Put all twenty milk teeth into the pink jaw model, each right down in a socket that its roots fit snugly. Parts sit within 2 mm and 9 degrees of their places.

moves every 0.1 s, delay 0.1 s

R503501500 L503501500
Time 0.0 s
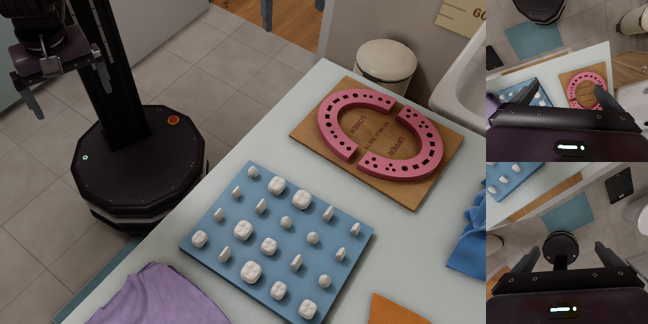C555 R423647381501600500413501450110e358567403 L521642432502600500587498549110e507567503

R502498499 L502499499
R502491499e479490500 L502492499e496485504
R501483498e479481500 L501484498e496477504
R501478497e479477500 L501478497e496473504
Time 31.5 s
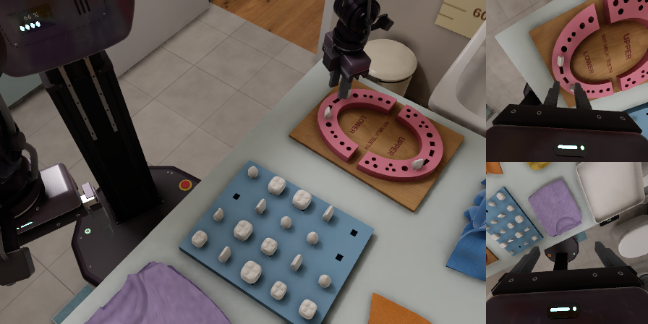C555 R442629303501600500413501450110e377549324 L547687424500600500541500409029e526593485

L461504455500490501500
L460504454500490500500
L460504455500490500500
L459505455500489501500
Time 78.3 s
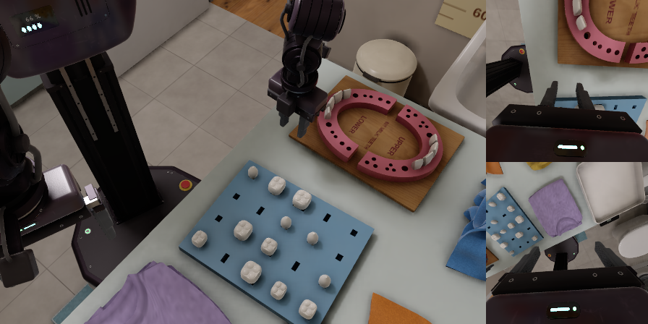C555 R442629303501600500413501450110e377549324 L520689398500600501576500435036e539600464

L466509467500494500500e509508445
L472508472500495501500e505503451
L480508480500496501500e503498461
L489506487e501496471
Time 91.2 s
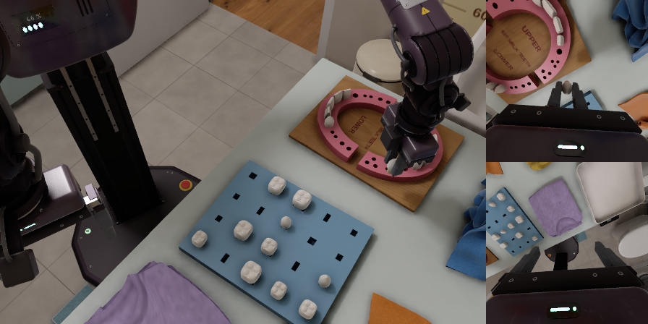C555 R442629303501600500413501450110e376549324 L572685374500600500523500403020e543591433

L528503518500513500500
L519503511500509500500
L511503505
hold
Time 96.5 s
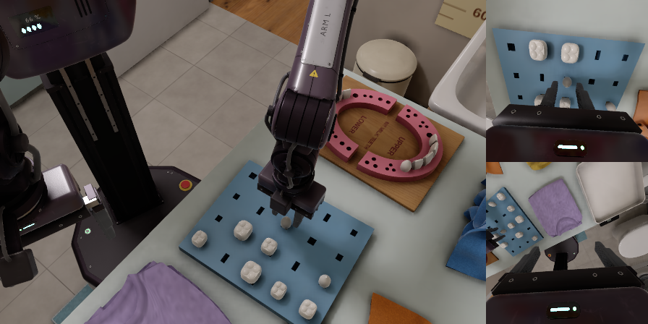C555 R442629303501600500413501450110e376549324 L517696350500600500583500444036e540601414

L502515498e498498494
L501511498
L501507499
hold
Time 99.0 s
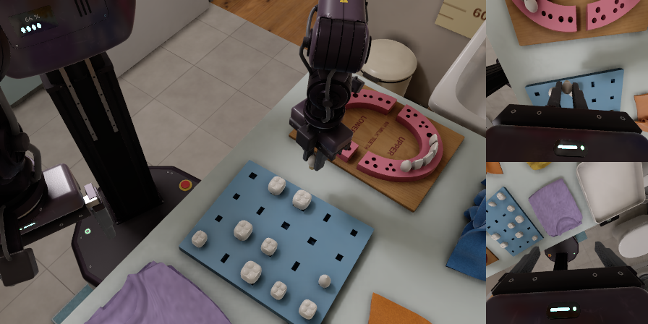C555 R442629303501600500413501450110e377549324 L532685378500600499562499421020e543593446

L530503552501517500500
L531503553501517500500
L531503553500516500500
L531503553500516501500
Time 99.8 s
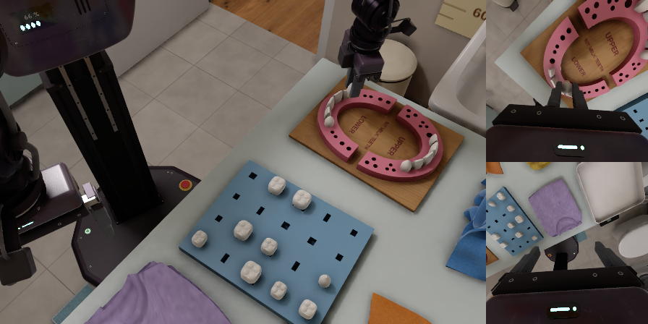C555 R442629303501600500413501450110e376549324 L557685426500600500515500401020e527597484

L513502517500506500500e484489518
L507502508501503500500e487492515
hold
L502503499500500500500
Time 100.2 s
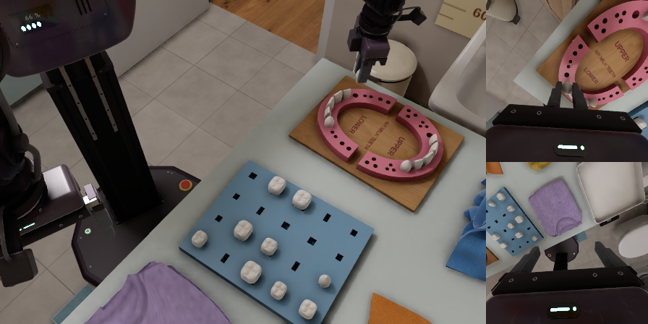C555 R442629303501600500413501450110e377549324 L563685435500600500505500400020e525594487

hold
L502504500
L502510500
L502518500
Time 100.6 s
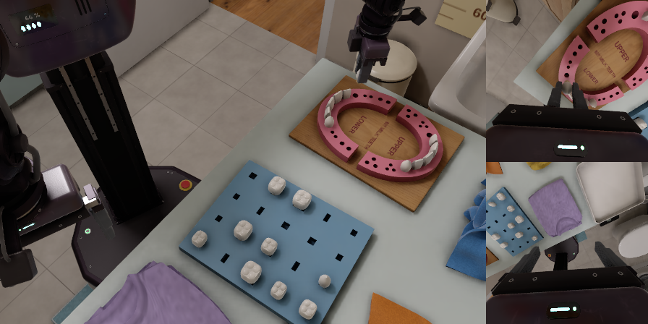C555 R442629303501600500413501450110e376549324 L563685435500600500505500400020e525594487

L502522499
L502522499
L502519499
L502516499
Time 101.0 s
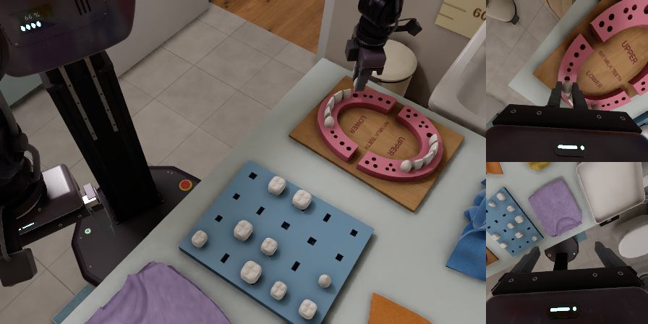C555 R442629303501600500413501450110e377549324 L563693435500600500505500400020e527594485

L502514499
L502513500
L501511500
L501510500
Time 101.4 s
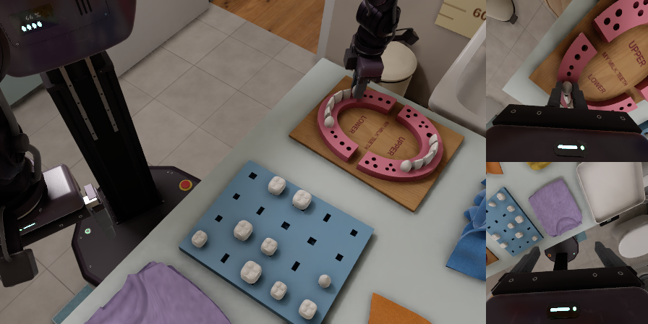C555 R442629303501600500413501450110e376549324 L563699435500600500505500400020e528594483

hold
hold
L502504499500500501516
hold
hold
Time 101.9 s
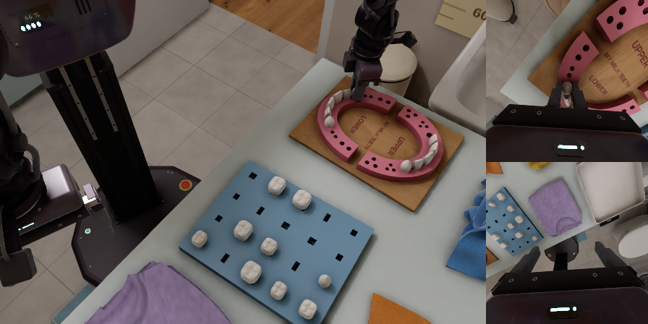C555 R442629303501600500413501450110e376549324 L563700435500600500505500400020e529595482

hold
hold
hold
L502501500
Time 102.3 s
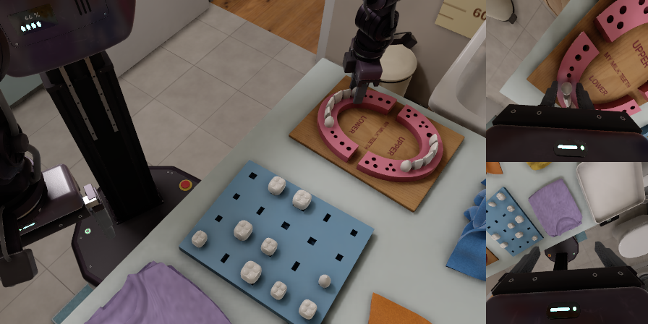C555 R442629303501600500413501450110e377549324 L563701435500600500505500400036e529595482

L501491500
L501481498
L500477494500498500500
L498479488500496500500
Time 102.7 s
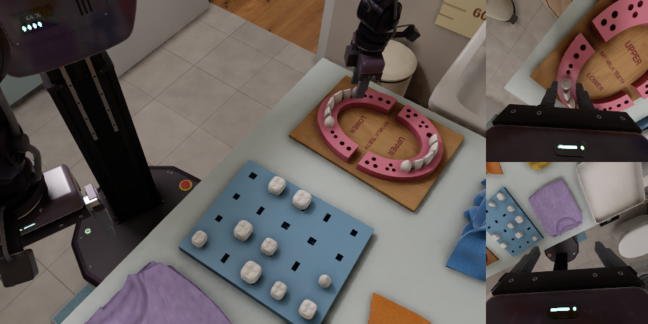C555 R442629303501600500413501450110e376549324 L563694435500600500505500400036e528594484

L495485476500493501500
L494492463500491501500
L491498451500489501500
L489502444501487501500
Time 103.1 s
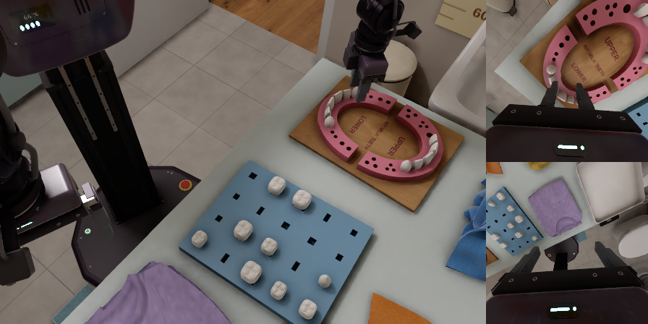C555 R442629303501600500413501450110e377549324 L559687422500600500517500401036e530594481

L488504442501487501500
L487504442500487500500
L486504442500487500500
L485504442500487500500
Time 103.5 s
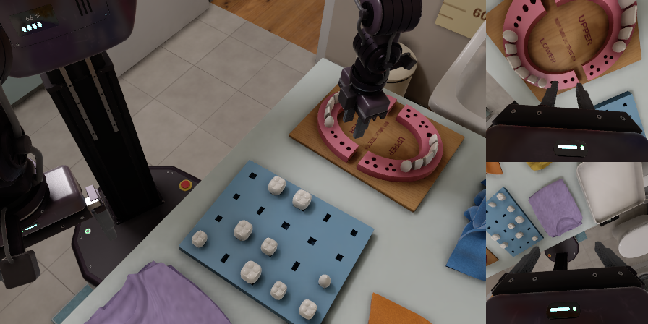C555 R443629302501600500413501450110e377549324 L553688396500600501536501407036e539599464

L485504442499487500500e510502455
L486505442500487500500
L486505441500487500500e503498448
L485508441500487501500e498493448
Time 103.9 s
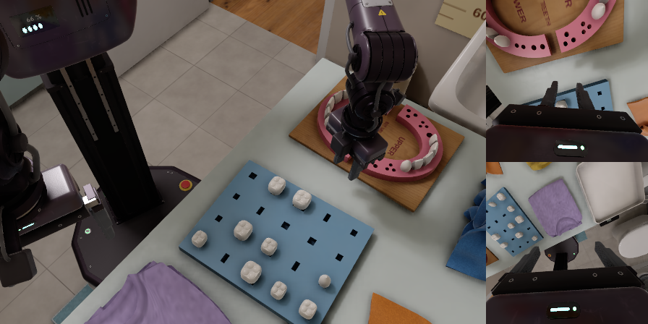C555 R442629303501600500413501450110e376549324 L546689371500600501554500416036e543602442

L487508441500487501500e493490446
L487508441500487500500e488486443
L487508442500487500500e483488444
L488506443500488500500e478495447
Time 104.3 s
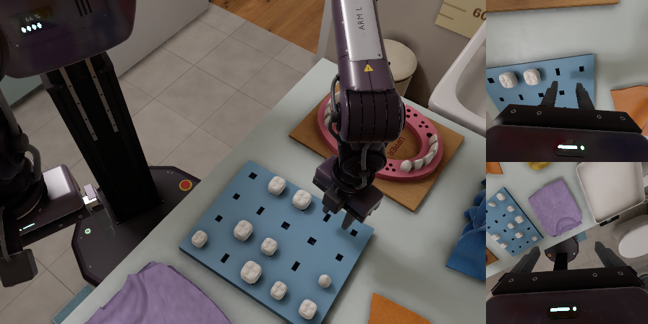C555 R442629303501600500413501450110e376549324 L540692345500600501570501429036e540600415

L488506448500489500500e475499453
L489506456500490500500
L493504468499492500500
L497504479499495500500
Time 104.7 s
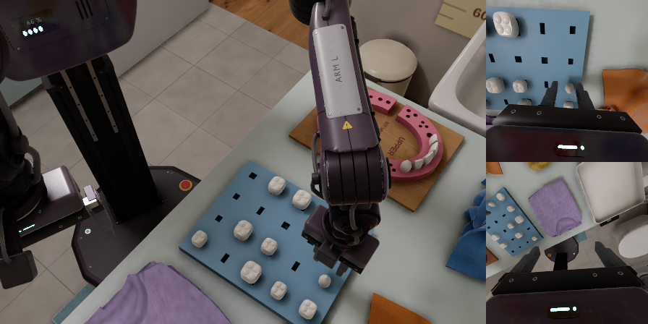C555 R442629302501600500413501450110e376550324 L534693324500600501581501441036e529601393

L501504489
hold
hold
hold
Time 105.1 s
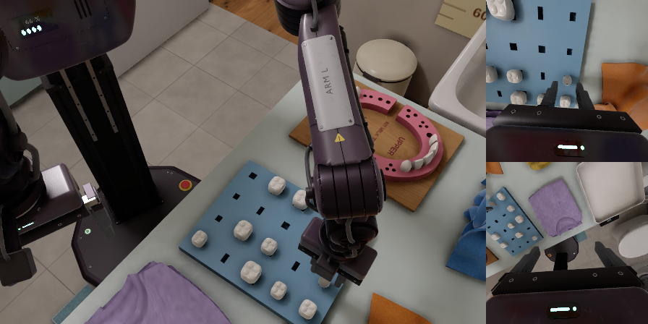C555 R442629303501600500413501450110e376550324 L533693321500600500583500444036e525603388

L502509498
L501515498
L501519498
L502519497
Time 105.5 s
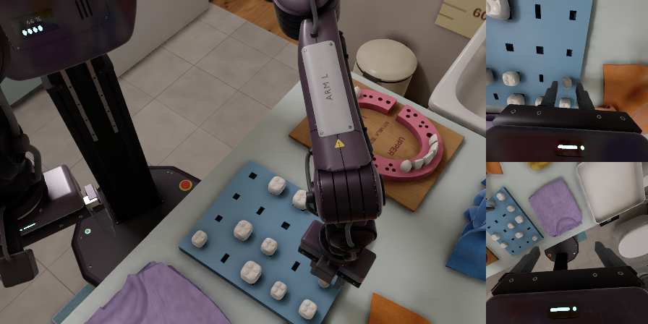C555 R442629303501600500413501450110e376550324 L533697321500600500583500444036e524604388

L502516497
L502511498
L502507498
hold
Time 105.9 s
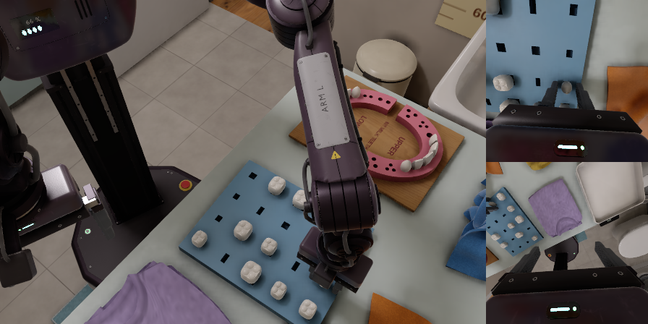C555 R442629303501600500413501450110e376550324 L533702321500600500583500444036e523607386

hold
hold
L502503498500499500464
hold
hold
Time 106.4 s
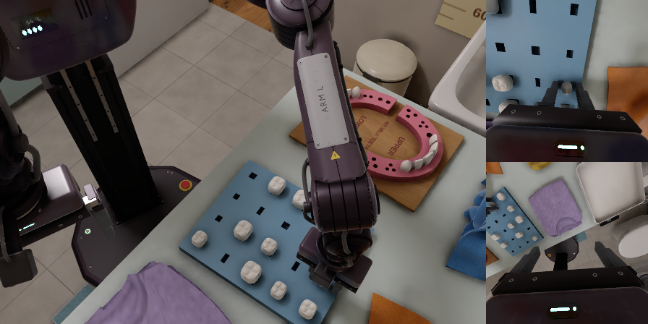C555 R442629303501600500413501450110e376550324 L533702321500600500583500444036e523608386

hold
hold
hold
L502500498
L502494498
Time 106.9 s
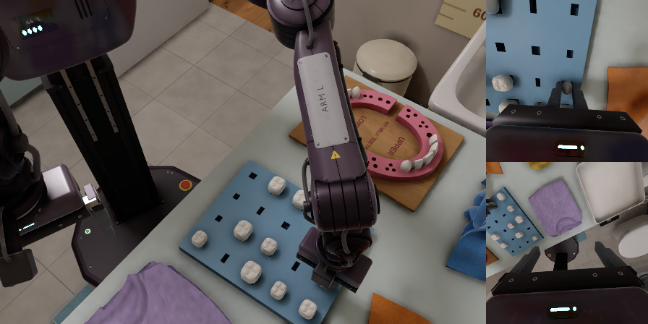C555 R442629303501600500413501450110e376550324 L533702321500600500583500444020e523608387

L502486498
L502479498
L504475500e509474505
L507476505501498501500e510470508
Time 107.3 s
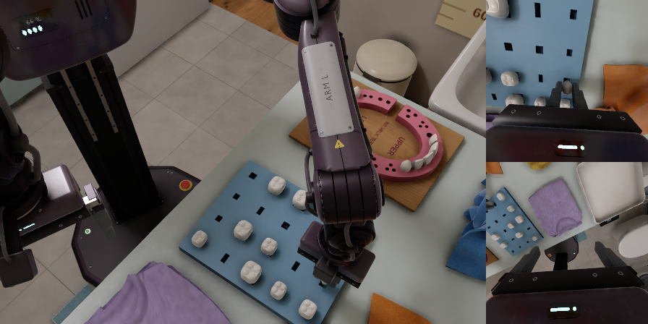C555 R442629303501600500413501450110e376550324 L533696320500600499583499444020e525604388

L513481514501495501500
L521488524501493500500e521479527
L530493532500491500500e523480535
L536498540500489501500e524485542
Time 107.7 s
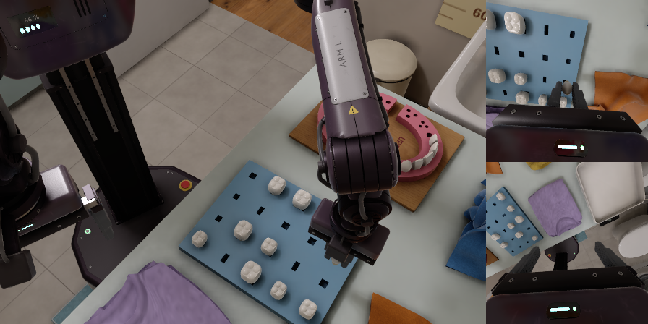C555 R442629303501600500413501450110e376549324 L538686327501600500587499450020e531596395

L540502545500488501500e522489546
L540503546501488501500
L539503546501488501500
L539502545500488500500
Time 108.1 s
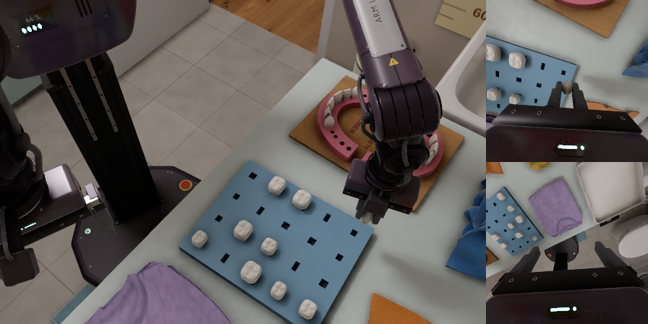C555 R442629303501600500413501450110e376549324 L555685348500600500594500466020e539593413

L539503546501488500500
L539503546501488500500
L540503546500488500500e504494540
L541503546500488500500e502494537
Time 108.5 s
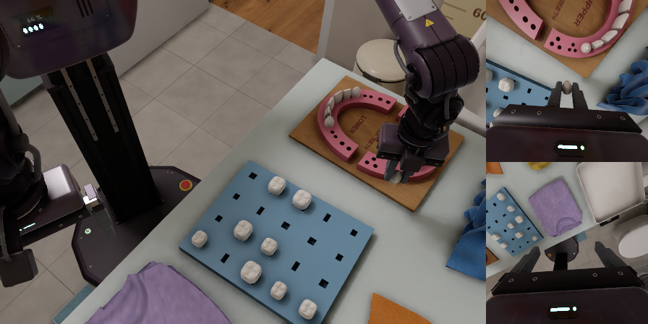C555 R442629303501600500413501450110e376549324 L571685369500600500599500484020e543594429

L541504545500488500500e500496532
L541504545501488501500
L539504543501488501500
L536505538501489500500
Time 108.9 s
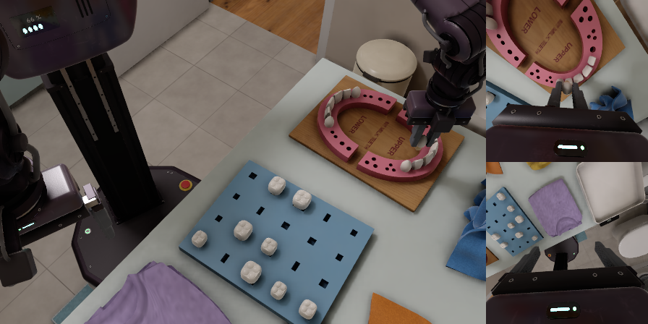C555 R442629303501600500413501450110e376549324 L588685390500600500600500502020e544594438

L529504529500492500500
L520503519500494500500
L513503511
hold
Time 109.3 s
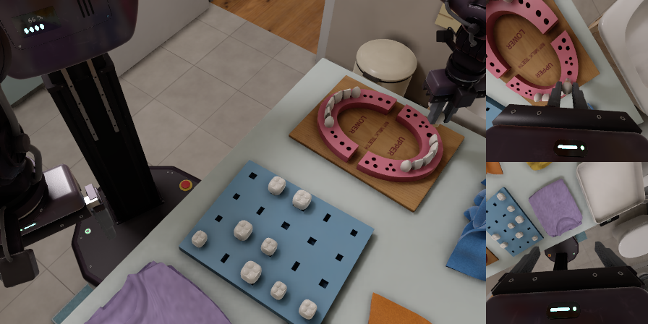C555 R442629303501600500413501450110e376549324 L600686404500600500599500515020e544596439

hold
L504503499
hold
L505508499
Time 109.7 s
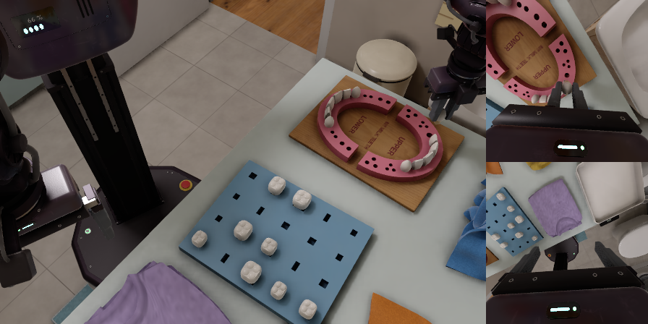C555 R442629303501600500413501450110e375549324 L600685405500600500599500516020e544596439

L505516499
L505522499
L505523499500499500500
L504522499
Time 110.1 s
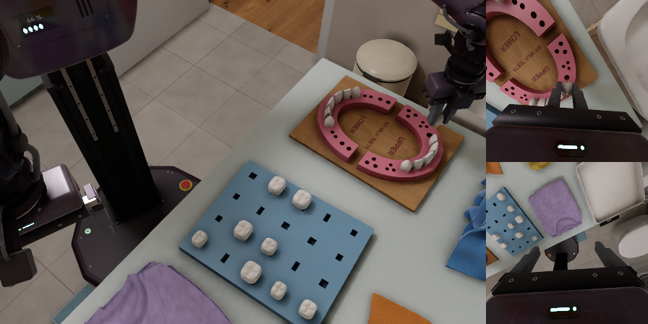C555 R442629303501600500413501450110e376549324 L600690405500600500599500515020e544598437

L504518499
L504515499
L504514499
L505513499
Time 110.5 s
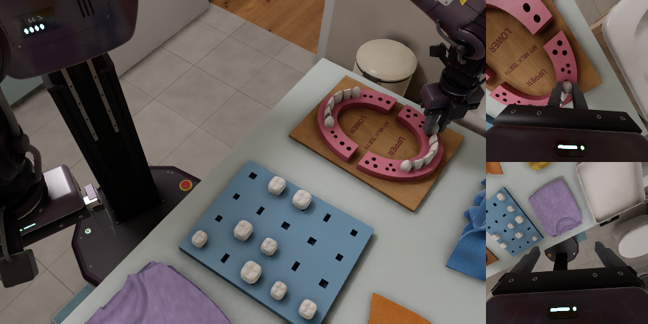C555 R442629303501600500413501450110e375549324 L600697405500600500599500516020e544601436

L505512499
L505510499
hold
hold
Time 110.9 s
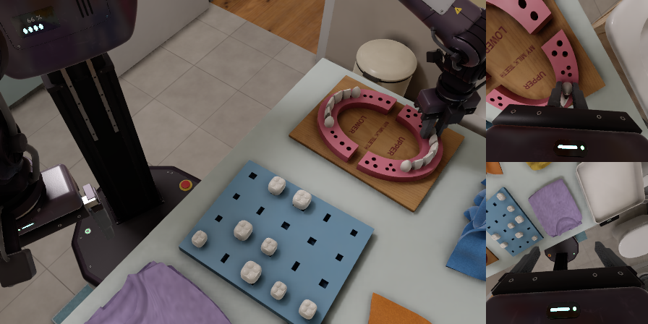C555 R442629303501600500413501450110e376549324 L600700405501600500599499516020e543603435

L505506499500500501519
hold
hold
hold
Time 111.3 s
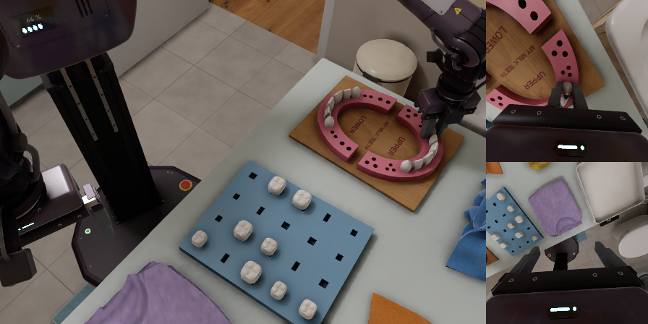C555 R442629303501600500413501450110e376549324 L600700405500600500599500516020e543604434

hold
hold
L505504500
hold
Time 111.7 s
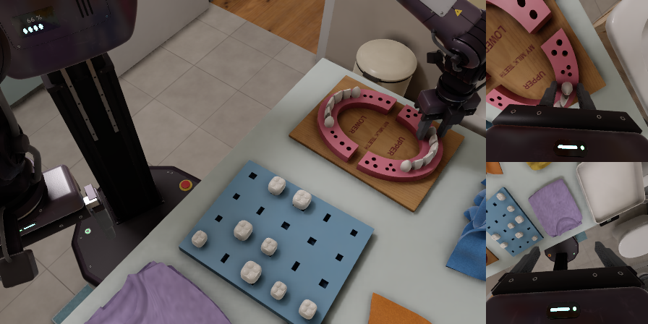C555 R442629303501600500413501450110e376549324 L600701404500600500599500516039e543604434

L505498500
L505487500
L502479497e501476527
L497478493501502500500
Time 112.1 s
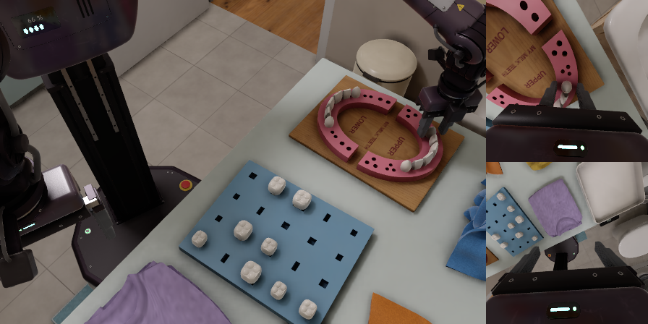C555 R442629303501600500413501450110e375549324 L600698405500600500599500516039e544602436

L489482485501504501500
L480489476500506501500
L471495466500509501500
L463499459500510501500
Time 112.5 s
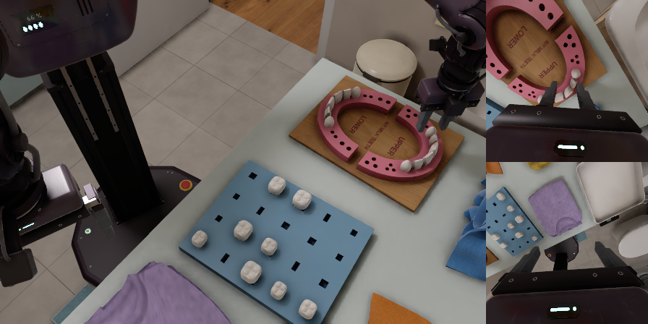C555 R442629303501600500413501450110e375549324 L594688399500600500599500510039e544596440

L459502455500510500500
Re482497502 L458504455500510500500e500491497
L458504455500511501500e500491490
L458504455500511501500e499492484
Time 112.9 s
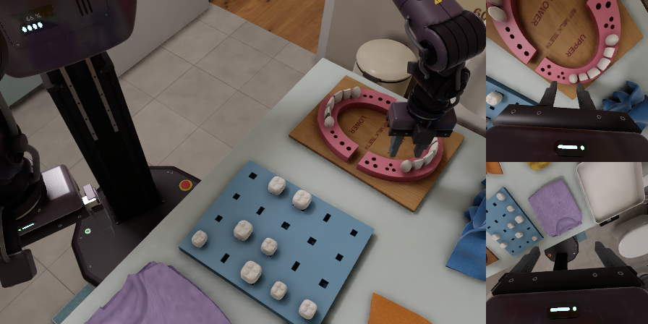C555 R442629303501600500413501450110e376549324 L575688380501600500600499494039e544595437

L457506455500510501500
L457506454500510501500
L457507455500511501500
L458507454500511501500
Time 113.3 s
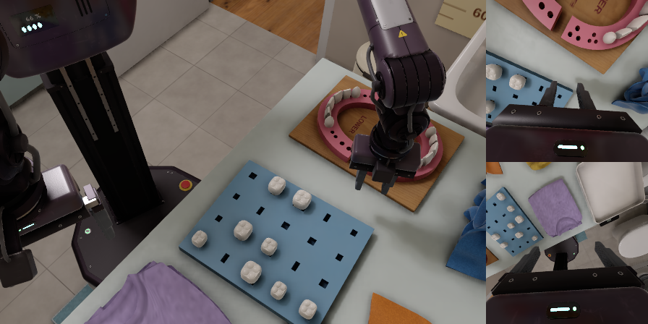C555 R442629303501600500413501450110e376549324 L556689360501600500598500478039e543594425

L458507455500510501500e487496462
L457507454500510501500e485496460
L457507455500510500500e481497459
L457507454500511500500
